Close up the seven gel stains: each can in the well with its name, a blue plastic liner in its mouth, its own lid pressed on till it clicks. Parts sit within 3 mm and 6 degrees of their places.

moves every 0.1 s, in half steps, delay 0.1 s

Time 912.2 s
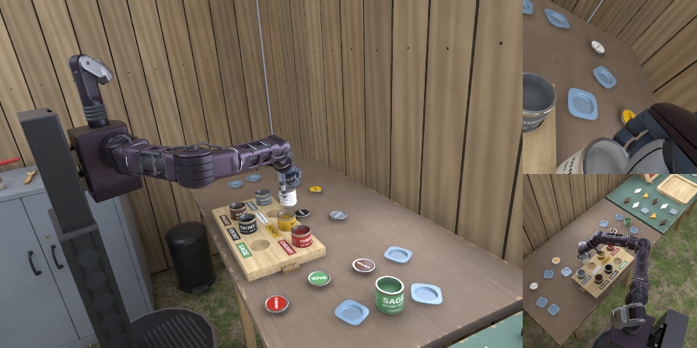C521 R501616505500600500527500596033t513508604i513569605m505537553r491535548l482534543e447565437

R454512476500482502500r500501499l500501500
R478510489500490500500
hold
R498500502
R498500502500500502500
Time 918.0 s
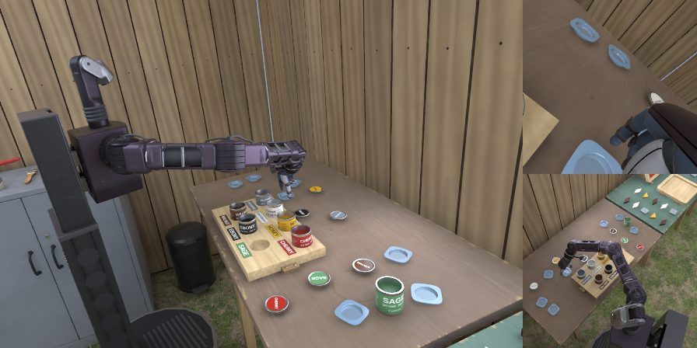C521 R505633542500600500472500596044t513500604i512578606m505537562r492534555l482533550e467572477

Rt500503500i500499500m500500499l501500500
R498502500t500501500i500501500m500500501
Ri500499500m500500501
Rt500504500i500496500m500500501
Ri500496500
Rt500505500i500496500m500500499
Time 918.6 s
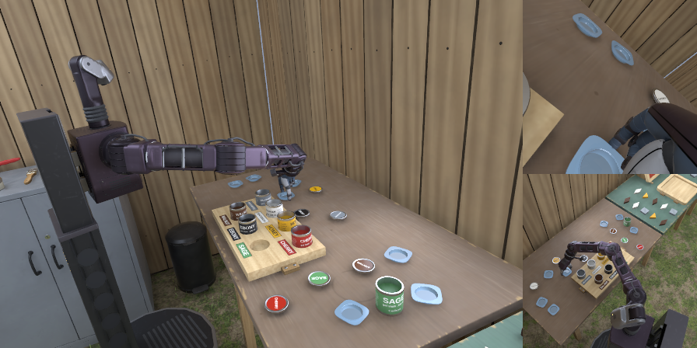C521 R505635542500600500472500596037t513505604i512574606m505536563r492534555l482533550e467572477

Rt500502500i500499500
R498490500m500500498r500500499l500500499
R498474500t500501500
R493448496m500500498r500500498
R486422491
R468412475500498500500t500502500i500497500l500500499
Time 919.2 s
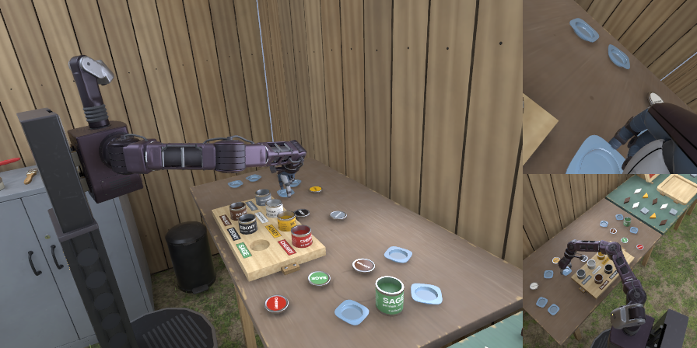C521 R504628541500600500472500596038t513505604i512575605m505537561r492534554l482533549e467568474

R446420454500494500500e478456426
R427446438500492500500
R419472428500490500500
R427494436500492502500
R448508455500494502500
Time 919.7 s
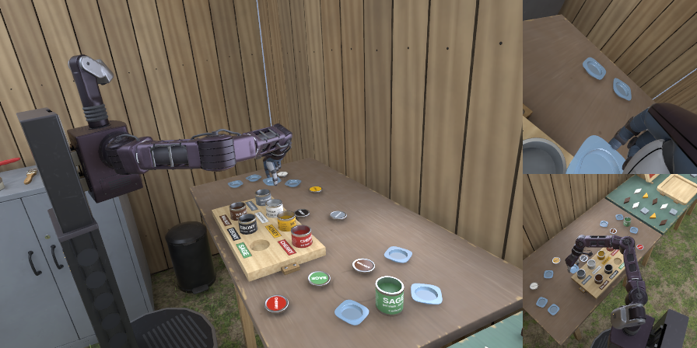C521 R490614528501600500467500594038t513505604i512574605m505537560r492534553l482533548e459563453

R472512478
R487510493
hold
hold
hold
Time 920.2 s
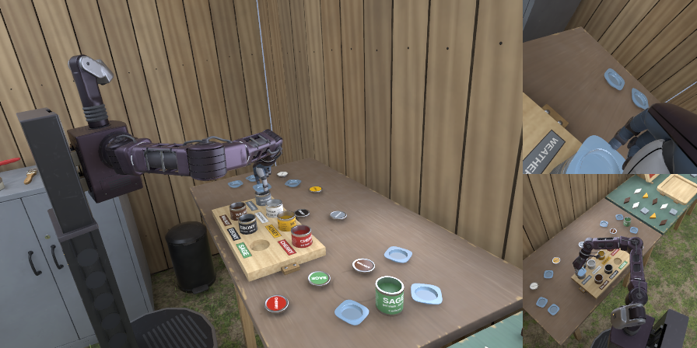C521 R485616524500600500465500594038t513505604i512574605m505537560r492534553l482533548e457564450

R498504500
R498512500
R498518500
R498520500i500499500
R498516502t500501500
R498510502t500499500i500501500
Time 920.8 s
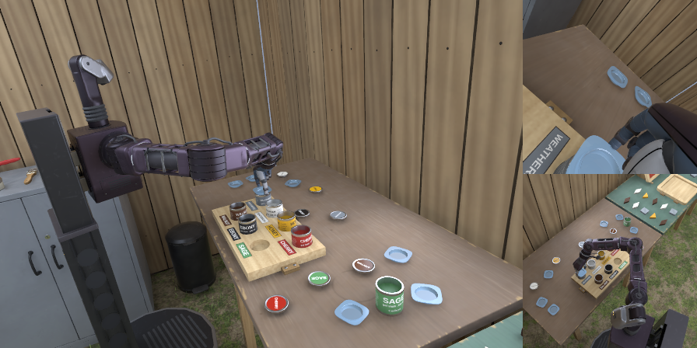C521 R485620523500600500465500594038t513505604i512575605m505537560r492534553l482533548e457565450

Rt500496500i500503500
Rt500494500i500505500
hold
Rm500500501r500500501l500500501
Rm500500502r500500502
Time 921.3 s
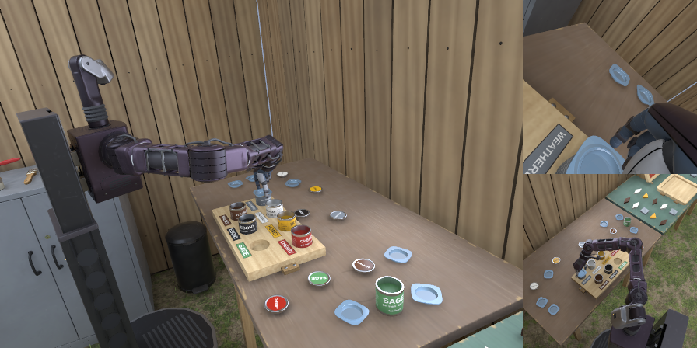C521 R484620523500600500465500594046t512499604i512579605m505537560r492534553l482533548e457565450

R498492502
R498480502l500500501
R498470510500498500500i500501500
R495470524500496500500
R490476549500494500500
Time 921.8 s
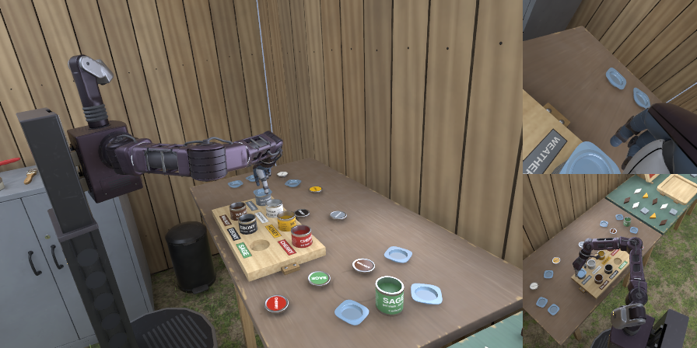C521 R484616525500600500464500593047t513499604i512580605m505537562r492534555l482533550e458564451

R486488577500490500500e528486555
R484496599500488500500e535486577
R481500610500486500500e536492591
R480500616500486500500e532496601
R480500616500486498500e526500603
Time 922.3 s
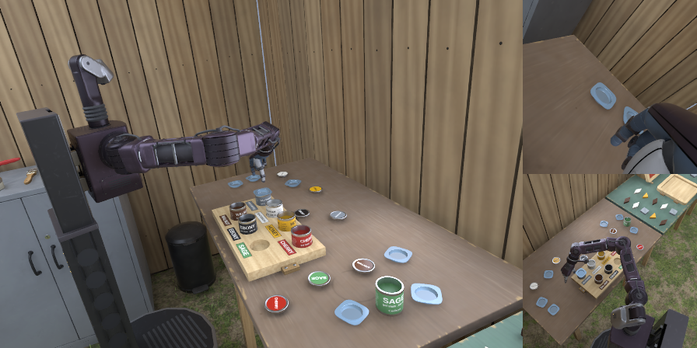C521 R481614549499600500455500589047t513499604i512580605m505537562r492534555l482533550e466561471

R480498616500486498500e519500608
R480498616500486498500e510500610
R479508614500486500500e503508615
R479524612500486500500e494522617
R481540604502486500500e487532612
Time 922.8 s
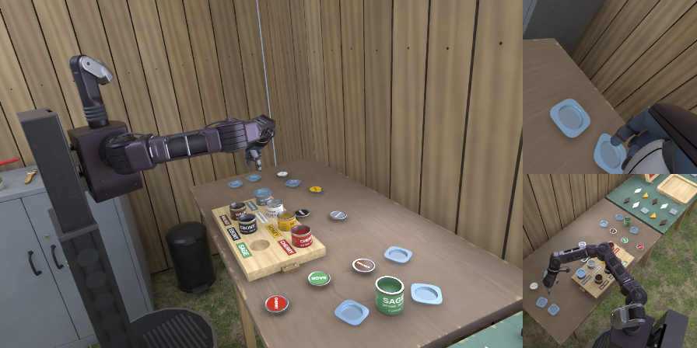C521 R477616575499600499445501584047t513499604i512580605m505537562r492534555l482533550e469562493

R483556594502488498500
R486556579502490498500
R488546557500494498500
R493526533500496498500
hold
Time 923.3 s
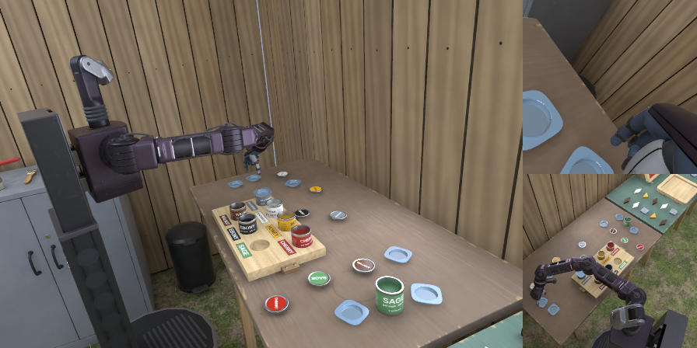C521 R473628595499600499438500578047t513499604i512580605m505537562r492534555l482533550e463571519

R498502502
hold
hold
R500508500
R500516500
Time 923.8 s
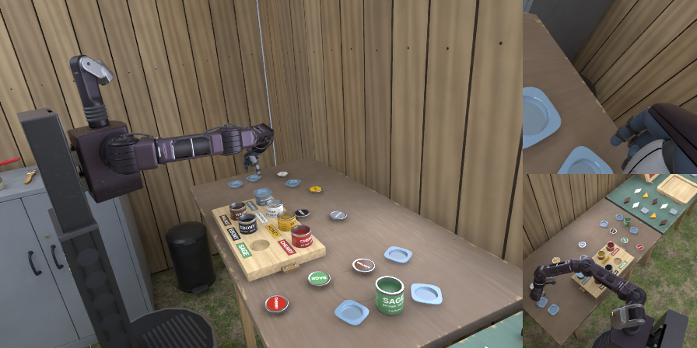C521 R473629595500600500437500578047t513499604i512580605m505537562r492534555l482533550e462573521

R498524500500498500500
R498524502t500504500i500495500
R498522502t500504501i500497501
R498514502t500504500i500496500
R498508500t500503500
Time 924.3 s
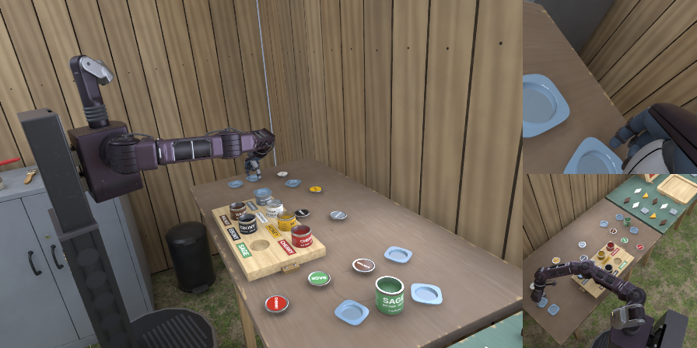C521 R474634596500600500437500577042t513502605i512577606m505537562r492534555l482533550e461576522

Rm500500499r500500499l501500499
Rt500502500i500499500m500500501r500500501l501500500
Rt500504500i500495500
Rm500500501r500500501
Rt500501500i500499500
Rt500501500m500500499r500500499
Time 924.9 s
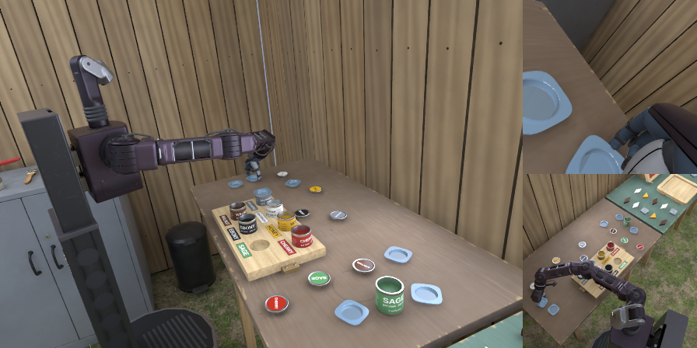C521 R474635596500600500437500577038t512505604i512574605m505537562r492534556l483533550e461576522

R498496500t500502500m500500498r500500498l500500499
R496486499t500503500i500498500
R497472495m500500498
R494448478500502500500t500502500r500500499e519462465
R492428458500504500500e527442436
R491420433500508500500e533438409
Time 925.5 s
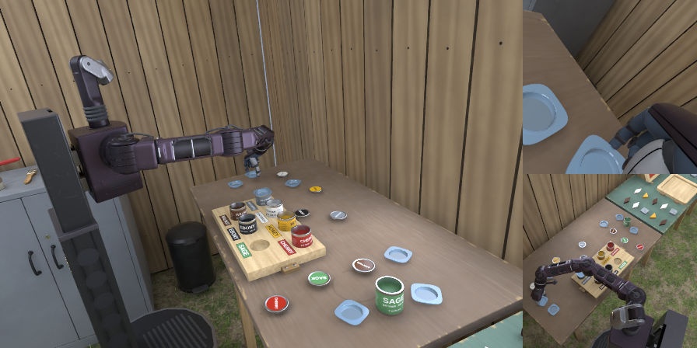C521 R473626592500600500438500578037t512505604i512574605m505537560r492534554l482533549e465569515

R490430418500508500500i501498500
R487448403500510500500
R487464395500510502500
R486482391500510502500
R486492389498510502500e492490382
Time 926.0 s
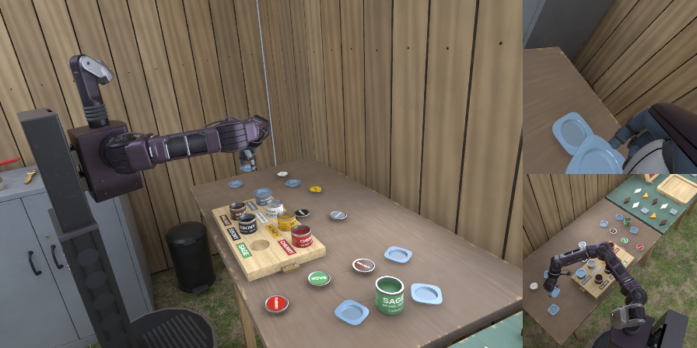C521 R471614568500600501444500583037t512505604i513574605m505537560r492534554l482533549e469561487

R487500387498512500500e483492384
R487500387498512500500e474494386
R486500389500512502500
R486498389500512502500
R487500387500510500500
